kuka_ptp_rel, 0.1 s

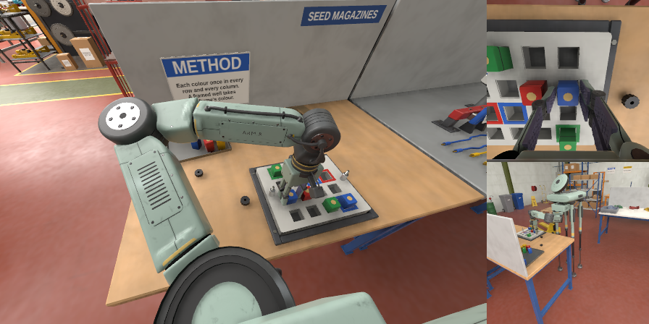R joints -29 107 76 135 -112 -88 -110, 464 -218 54, 0 0 -100, -3 100 0, 41. Torso joints 620. Base. Camera 234 -17 498, 66 -14 -74, -21 -98 0

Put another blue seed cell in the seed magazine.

PTP_REL {A1 -0.09, A2 0.30, A3 -0.98, A4 -0.21, A5 -0.88, A6 -0.51, A7 0.02}
GRIP(48.6)
